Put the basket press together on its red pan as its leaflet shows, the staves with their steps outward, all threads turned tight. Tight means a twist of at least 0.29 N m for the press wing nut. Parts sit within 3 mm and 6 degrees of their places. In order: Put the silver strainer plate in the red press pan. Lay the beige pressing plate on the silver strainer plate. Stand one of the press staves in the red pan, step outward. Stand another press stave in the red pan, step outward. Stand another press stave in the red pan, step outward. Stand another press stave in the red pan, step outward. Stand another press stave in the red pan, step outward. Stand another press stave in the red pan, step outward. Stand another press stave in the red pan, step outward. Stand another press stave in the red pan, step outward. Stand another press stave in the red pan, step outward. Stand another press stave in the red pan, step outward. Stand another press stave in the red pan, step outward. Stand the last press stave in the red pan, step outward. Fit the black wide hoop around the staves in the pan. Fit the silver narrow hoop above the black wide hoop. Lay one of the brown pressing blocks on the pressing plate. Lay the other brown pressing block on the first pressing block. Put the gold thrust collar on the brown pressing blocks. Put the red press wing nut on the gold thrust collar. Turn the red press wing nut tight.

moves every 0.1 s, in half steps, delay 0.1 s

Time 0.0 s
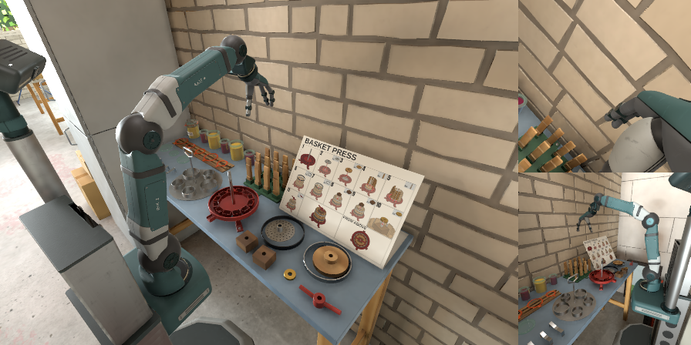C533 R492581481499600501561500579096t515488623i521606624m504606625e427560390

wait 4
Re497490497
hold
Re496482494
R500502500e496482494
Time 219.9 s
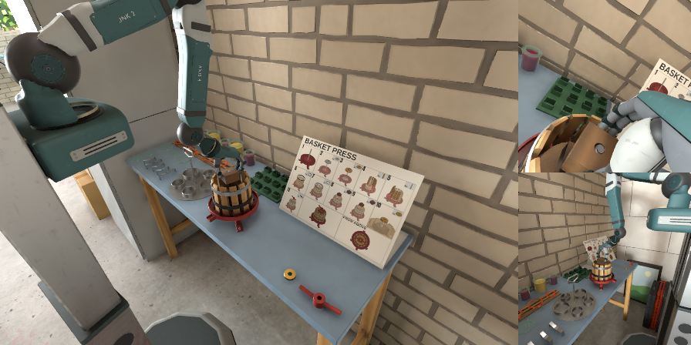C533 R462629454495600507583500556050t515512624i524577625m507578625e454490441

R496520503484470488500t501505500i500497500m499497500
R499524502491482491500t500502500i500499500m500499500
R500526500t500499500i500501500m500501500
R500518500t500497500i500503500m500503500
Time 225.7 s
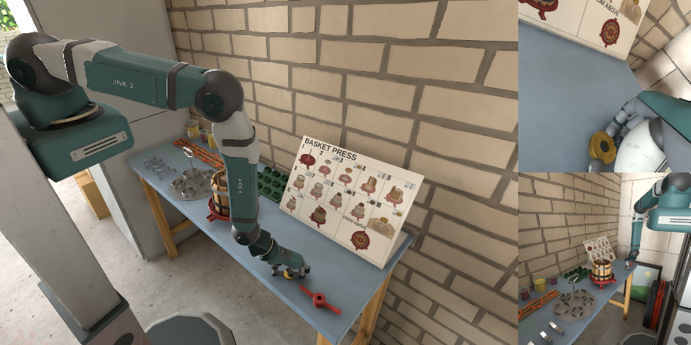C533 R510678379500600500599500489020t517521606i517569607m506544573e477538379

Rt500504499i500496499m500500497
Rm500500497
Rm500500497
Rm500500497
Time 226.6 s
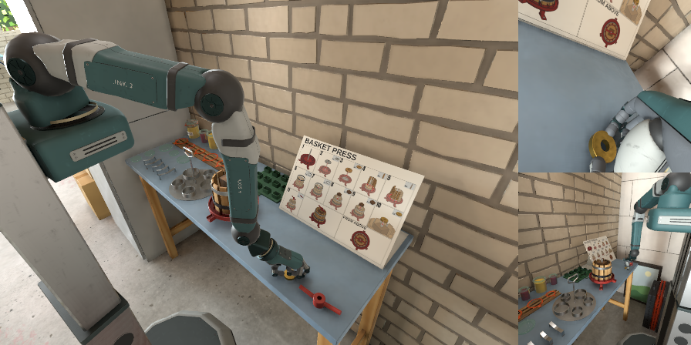C533 R510678379500600500599500489018t517523606i517569607m506544565e477537379

R499456502
R493436514500496500500
R480426530500492500500
R461428561500484500500
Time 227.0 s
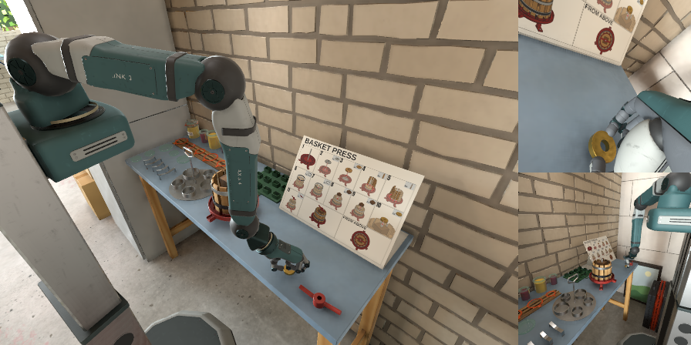C533 R509669381500600500600500491018t517523607i517569608m506544564e479526381

R446434587500478500500
R435440604499474502500
R434442606501472503500
R434440606500470500500
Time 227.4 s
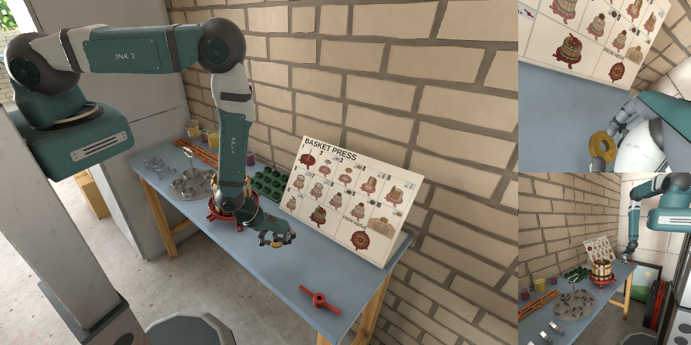C533 R498655398500600500600500507018t517523607i517569608m506544564e478513395

R434438606500468500500
R433438608502466501500
R433438608502466501500
R434436606502466501500
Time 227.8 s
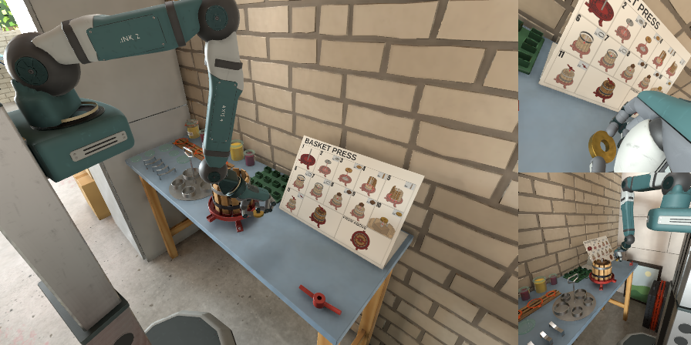C533 R485642418500600499596500529018t517523607i517569608m506544564e473501414

R432436605501464503500
R432434605501464503500
R433436603502464501500
R436448598502466501500
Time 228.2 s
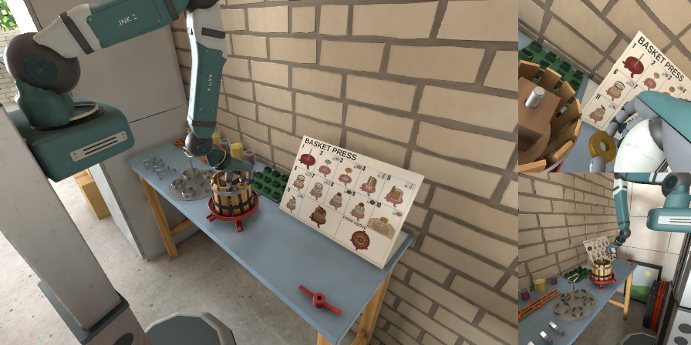C533 R472629438500600499586500552018t517523607i517569608m506544564e460488430

R442468590502470501500
R461500561502480501500
R480524532500490500500
R492524512
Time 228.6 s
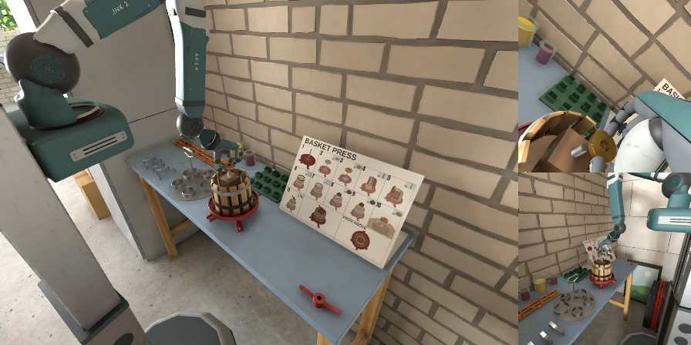C533 R463625453500600500575500566018t517523607i517569608m506544564e453486439

hold
R496500503502500501500
hold
R499502502
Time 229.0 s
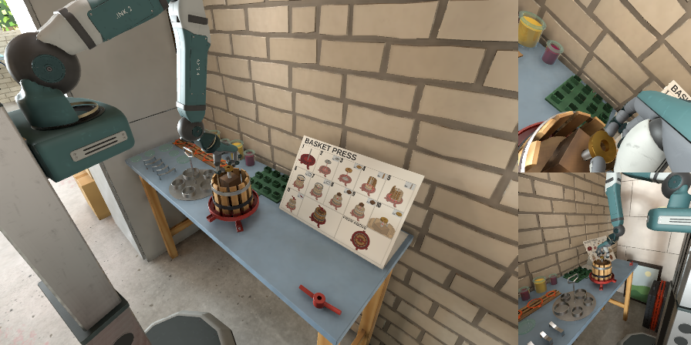C533 R462627454500600500575500566018t517523607i517569608m506544564e453487440

R502506501501498498500
R502510501501496494500
R500512500
R500512500
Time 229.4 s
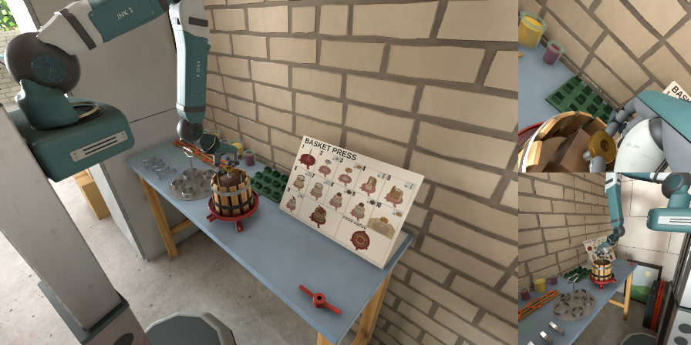C533 R462628454502600501573498568018t517523607i517569608m506544564e453490441

R500510500
R501512498
hold
hold
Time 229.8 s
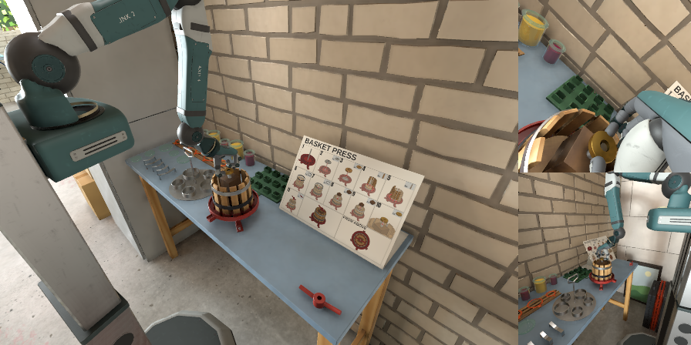C533 R462631454503600501573498568018t517523607i517569608m506544564e454492442

hold
hold
R500512500
R500524500
R500526500t500501500i500499500
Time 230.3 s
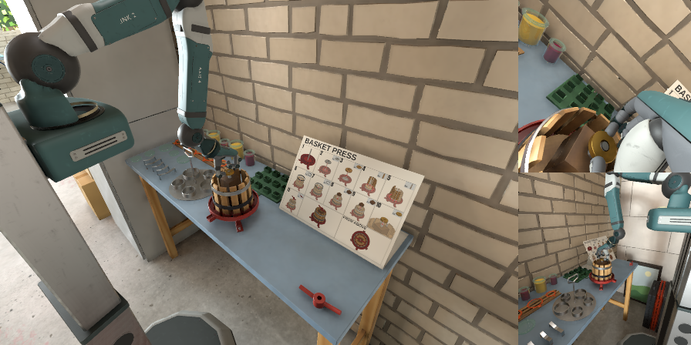C533 R462632454503600501573498568018t517523607i517569608m506544564e455495442

R500518500t500499500i500501500
R500510500t500496501i500503500
Rt498494501i500505500
Rt498494501i499506500m500499504
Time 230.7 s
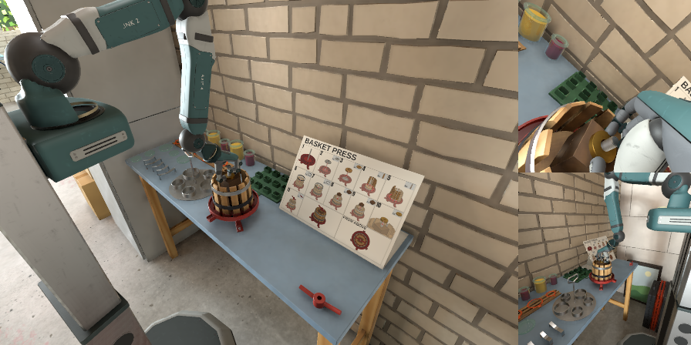C533 R462635454503600501573498568021t517522606i517571608m506544564e455497443

Rt499494500i499506500m500500506
R498498499t499495500i499505500m500500506
R498478499i500501500m500500506
R502458496t500500499i500499500m500500507
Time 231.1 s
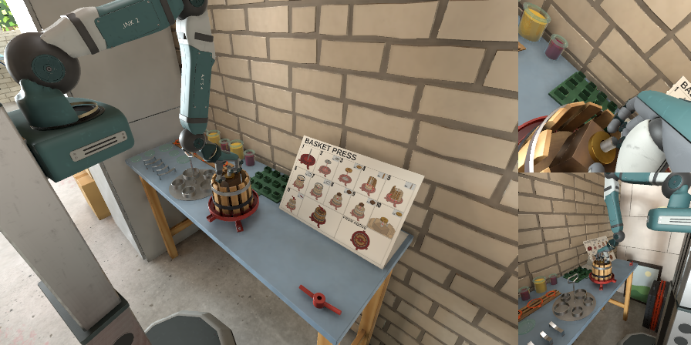C533 R462635454502600501574498568030t515516607i516578608m506543569e455495442

R518450473498504495500t501502499
R536462444495508491500m500500502
R557496417491512487500t501501500
R571530397488514483500
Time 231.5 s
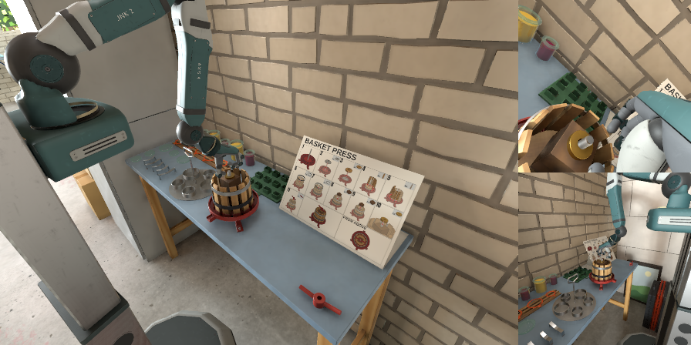C533 R467626447507600499576496565028t516517606i516577608m506543575e459489434

R576550388486514484500
R577550386484514483500
R578548383484514483500
R579546381481514484500
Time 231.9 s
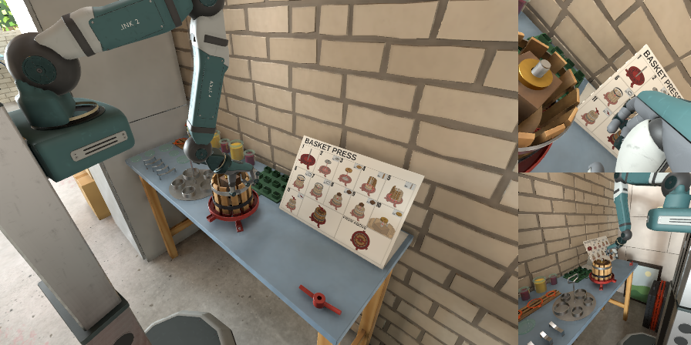C533 R482635424517598488581493558027t516517607i516577608m506543575e472501416

R579544381480514486500
R578544383479512488500
R577544382478510487500
R577544382477508488500
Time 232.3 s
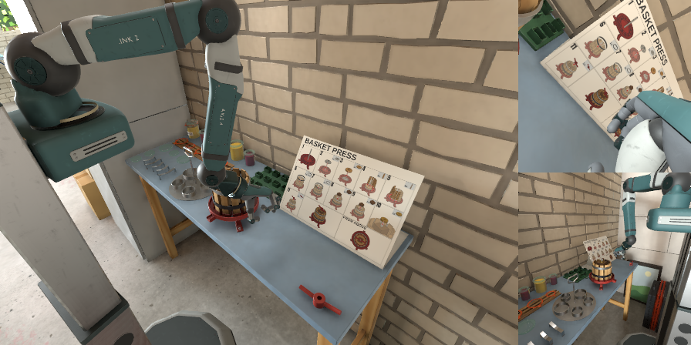C533 R499644401524593473585493552027t516517607i516577608m506543575e478511397

R578542383476508490500
R579540381476506490500
R579536381475504492500
R578538383474502494500
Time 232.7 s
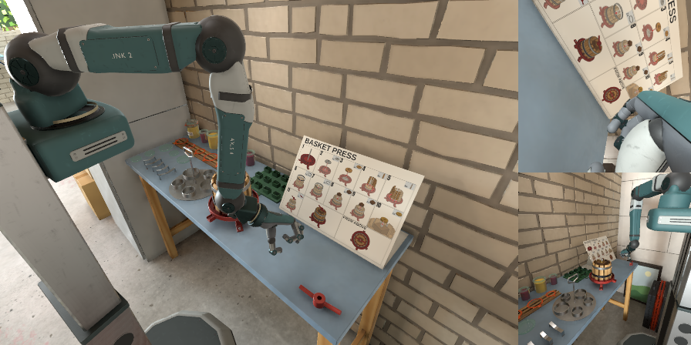C533 R514653377529586457587495549027t516517607i516577608m506543575e479520380

R570546394476502495500
R556556414479500496500
R533558447
R513550478
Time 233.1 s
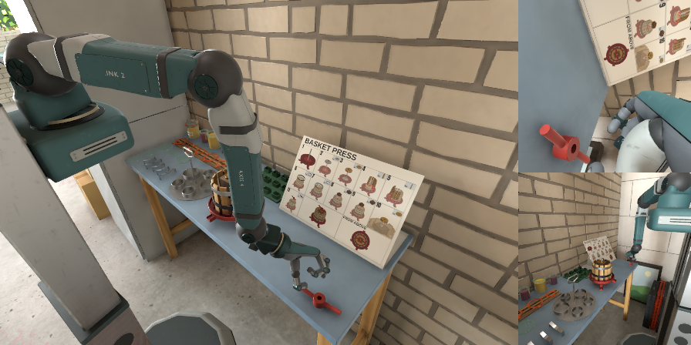C533 R527662356531577444588500548027t516517607i516577608m506543575e476533371

R504530497
hold
hold
R500500500500500500500
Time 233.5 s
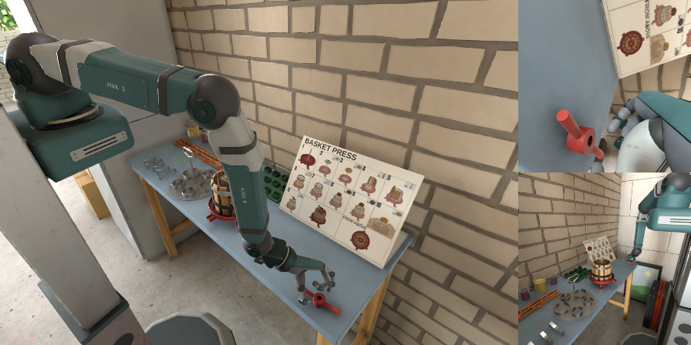C533 R528668355531577444588500548027t516517607i516577608m506543575e475538371

R500502500
R502514501
R502528501t501505500i501495500
R502534501
R502532501i501495500
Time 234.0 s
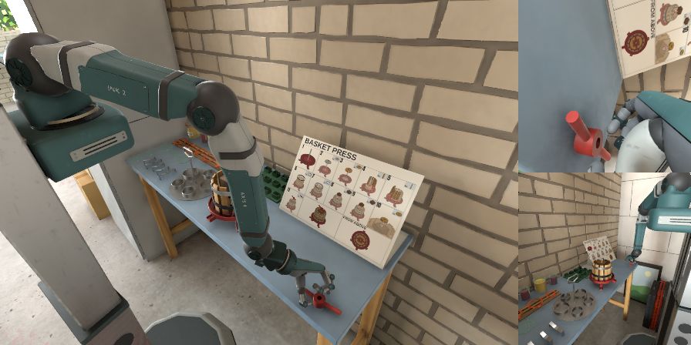C533 R529672355531577444588500548022t517521607i517573608m506543575e474542371

R501520503t500502500i500495500
Ri500495500
Rt500501500i500495500
Rt500503500i500501500
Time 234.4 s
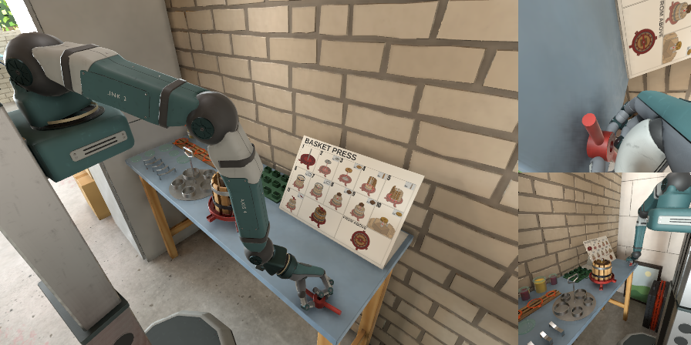C533 R529675355531577444588500548017t517523607i517568608m506543575e473545372

Rt501504500
Rt500500499i500498499m500500499
Rt500502498i501494498m500500498
Rt500505498i501491497m500500497
Rt500507498m500500497
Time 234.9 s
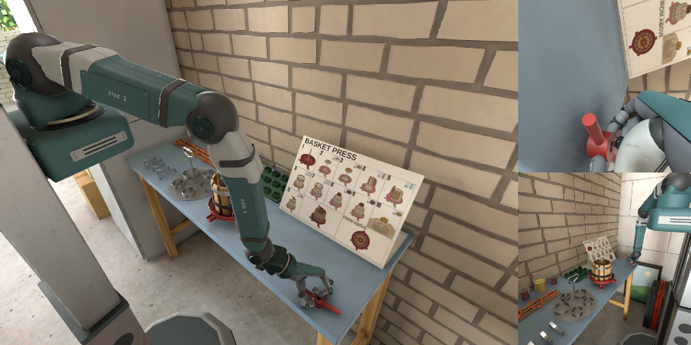C533 R529675355531577444588500548016t517524606i517567607m506543573e473545372

Rt501507498i501493498m500500497
Rm500500497
Rm500500497
Rm500500497
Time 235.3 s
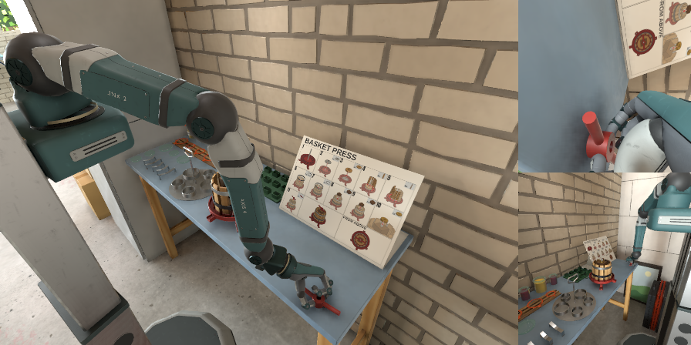C533 R529675355531577444588500548014t517526606i517567608m506543569e473545372

R500496500
R500478500i501492497m500500497
R499456502
R491438513499498497500m500500497
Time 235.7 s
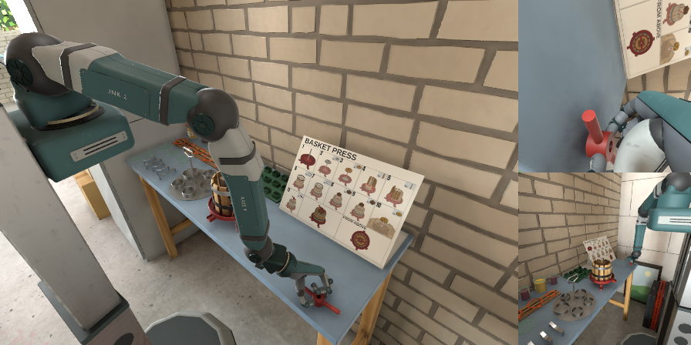C533 R529671356531577444587500548014t518526606i517567608m506543565e475541371

R478430531500494500500
R458434562500488500500
R440442589500482500500t499506498m500501499
R427452602500478500500
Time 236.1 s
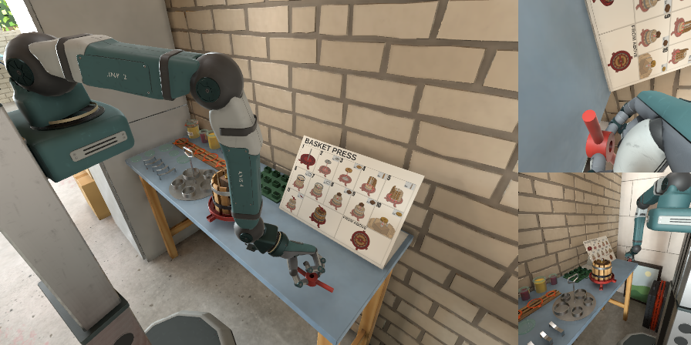C533 R521658367536577446583500555014t518526606i517567608m506544563e478527377

R426454604500476500500
R425456606500474500500
R428454605500474500500
R430452606500472500500
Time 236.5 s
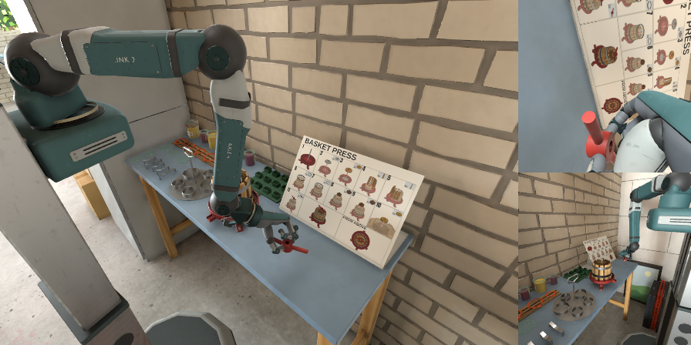C533 R506648389544576453573500569015t517526606i517567608m506544563e479518392

R430452606500470500500
R428452605500468500500
R428452605500468500500
R428452605500466500500
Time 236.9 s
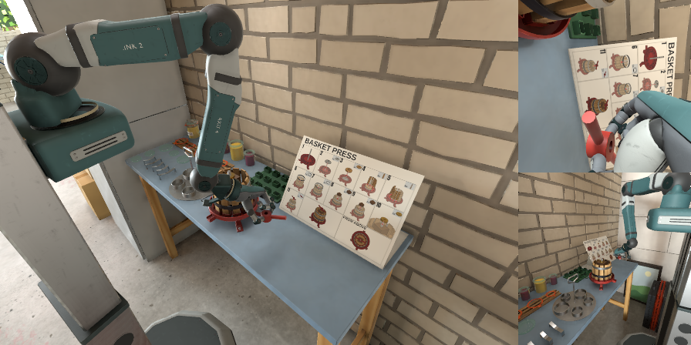C533 R493638410554576464556500583015t517526607i517567608m506544563e476511410

R428452605500464500500
R428450605500464500500
R431448604502464501500
R431446604502462501500
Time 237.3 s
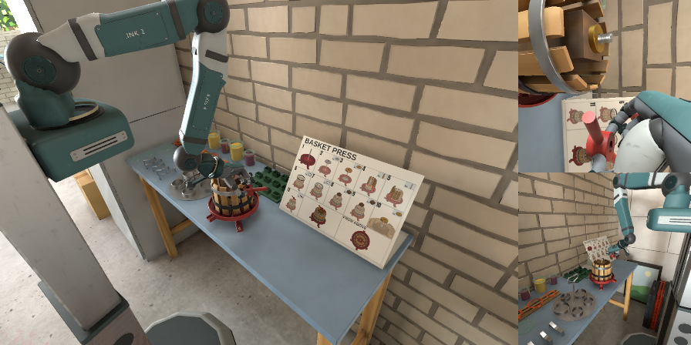C533 R479628431561576478534500594015t517526607i517567608m506544563e466502429

R430448601500462500500
R432460596500464500500
R439478586502470501500
R460506558502480501500
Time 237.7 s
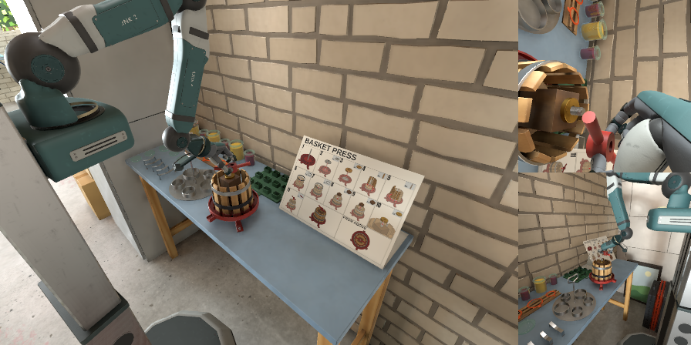C533 R466619450564576493511500599015t517526606i517567608m506544563e453493443

R480526530499490502500
R493524510
R496510503
hold
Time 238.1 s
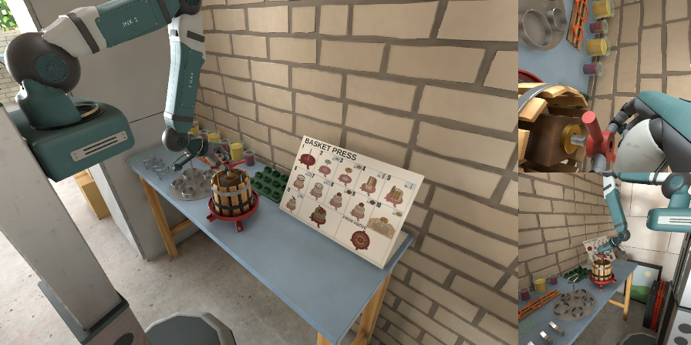C533 R464623454564577496506500600015t517526607i517567608m506544563e451496447

hold
R499500502
hold
R500502500
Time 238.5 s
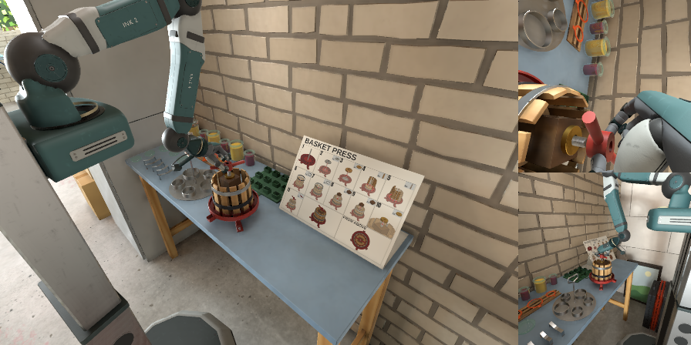C533 R464624454564577496506500600015t517526606i517567608m506544563e451497447

R502506501
R502510501
R502510501
R500510500
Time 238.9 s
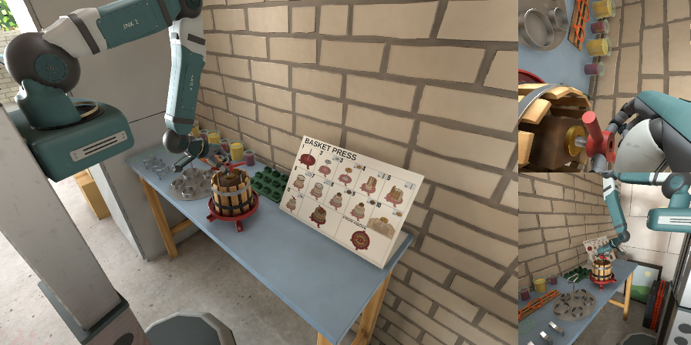C533 R464625454564577496506500600015t517526607i517567608m506544563e451498447

R498512499
R498510499
hold
hold
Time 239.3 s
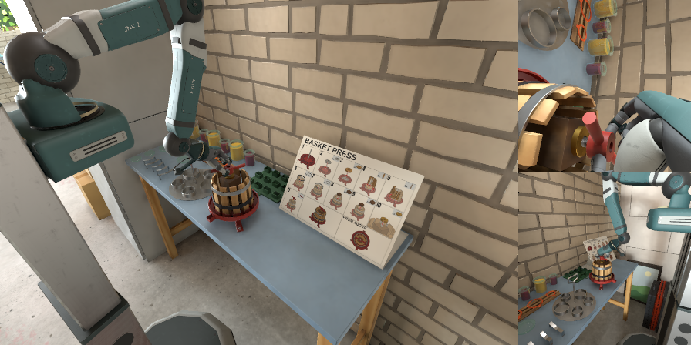C533 R464627454564577496506500600015t517526607i517567608m506544563e451500448

R500502500t500504498i501494497
Rt500501499i500498499
Rt500499500i500501500
R502496501t500496501i500503500
R502474501t499495500i499505500
R502454496500504504500t497491501i498511499m500499505
R500454482504518520500t498493500i499508500m500500506
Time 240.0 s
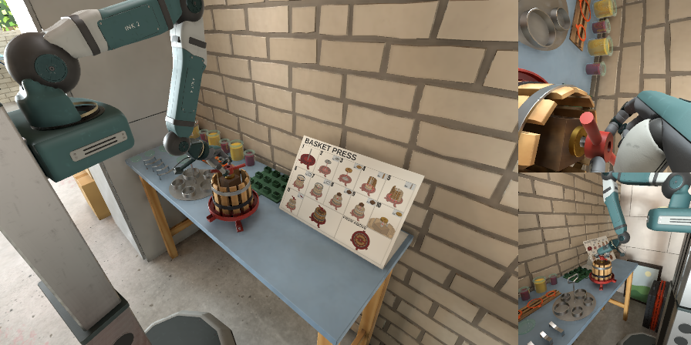C533 R464624454564577496506500600022t516521607i517571608m506544563e451495446

R498468468505534536500t500496500m500501507
R497478461504544546500m500500506
R498480459503550548500m500499505
R497480461503552548500
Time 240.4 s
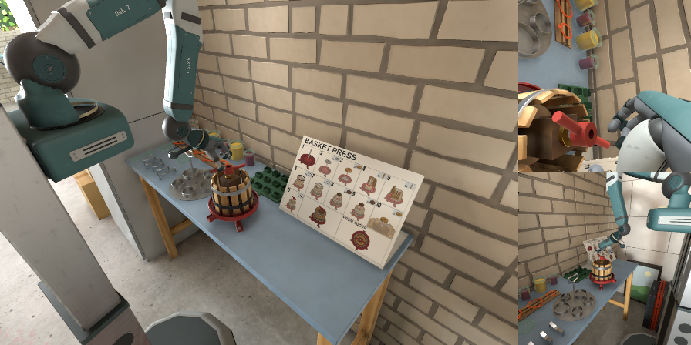C533 R463618447540591485530502595030t516516607i516578608m506544572e450480438

R496478462502554546500
R497476465501556543500
R500476469499556542500
R501478471499554538500
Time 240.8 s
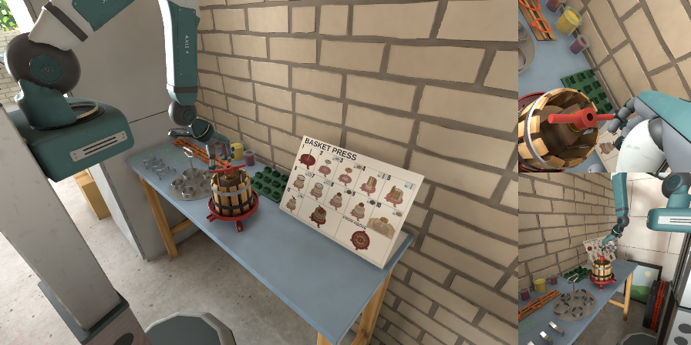C533 R460614440502598479562515577030t516516607i516578608m506543574e448469429

R503478477497548532500
R502484483497538523500
R502488487498526517500
R502494492498512508500
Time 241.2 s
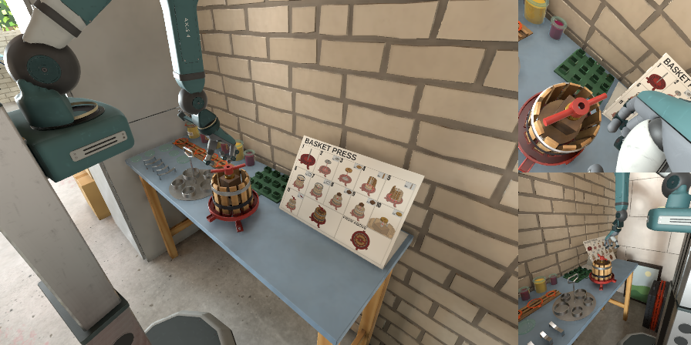C533 R459610436476595482578530555030t516516607i516578608m506543574e447463423

hold
R501500498500500500500
R502500501
hold
hold
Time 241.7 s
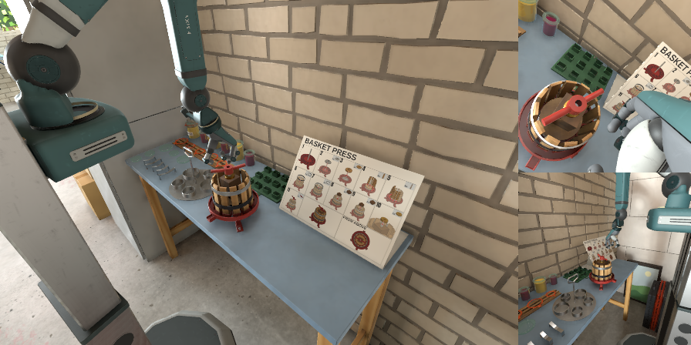C533 R459610435473595482579532552030t516516607i516578608m506543574e447463423

Rt514507503i500506502m500501506
Rt539526501i501530507m498510531
Rt550546490i504548501m497552551
Rt539560475i509550489m498596529
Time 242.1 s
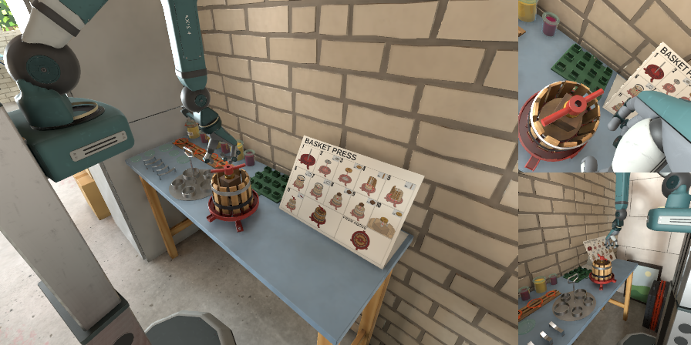C533 R459610435473595482579532552027t543530611i516598615m505547596e447463423

Rt508562467i508534484m500593497
Rt489545474i507516488
Rt485524485i503504496m501518487
Rt491506498i502497503m500500501
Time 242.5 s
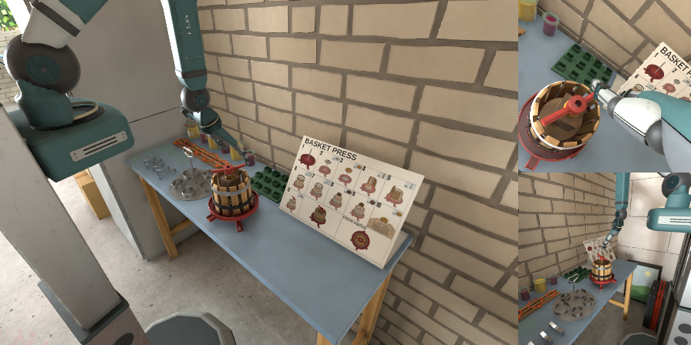C533 R459610435473595482579532552030t565599576i526641599m504647608e447463423

Rt494493510i502488511m500451520
Rt489485517i502476518m501403499
Rt480480517i502474517m501405457
Rt477485511m501445442
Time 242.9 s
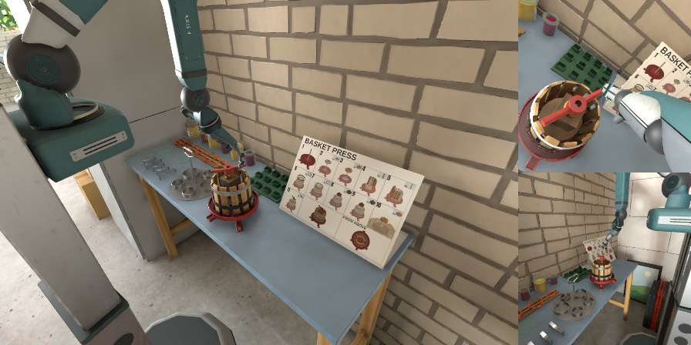C533 R459610435473595482579532552000t552592588i528623614m505570620e447463423

Rt485491503
Rt494497500i500496502m500499488
Rt499497500i500498501m500500493
R498502499m500501495
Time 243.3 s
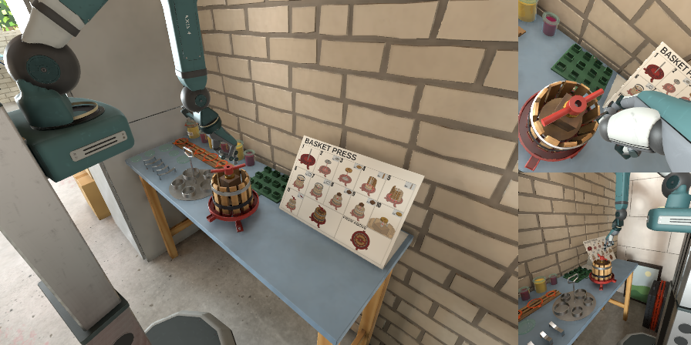C533 R459610435473595482579532552000t533580594i529610621m505539569e447463423

R492510494t499498501m500501496
R484522488
R474536485
R467546486500498500500
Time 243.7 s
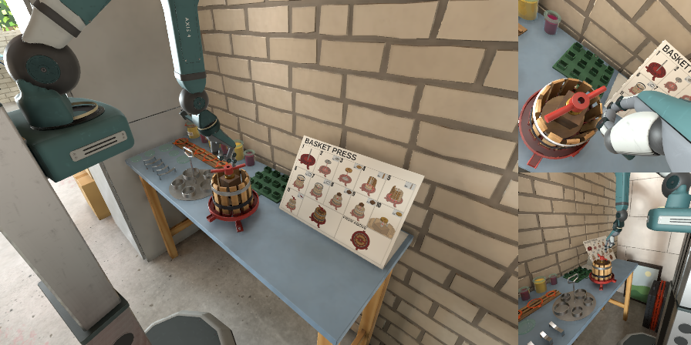C533 R457613434473595482579532552000t533578595i529610621m505540564e450467425

R455542491500492500500
R445532502500488500500
R445520526500480500500
R452510552500474500500
